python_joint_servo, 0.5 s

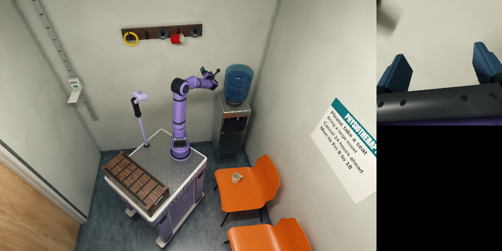R joints -44 9 -46 116 -60 -68 -89, 811 94 1441, 60 80 10, 66 -41 -63, 94. Camera -532 -802 2479, 52 43 -74, 63 -78 -2
arm.servo_j([-0.763, 0.162, -0.806, 2.020, -1.039, -1.187, -1.549])
arm.gripper.move(0.094)

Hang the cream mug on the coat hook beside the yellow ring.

arm.servo_j([-0.625, 0.303, -0.869, 2.093, -1.042, -1.179, -1.701])
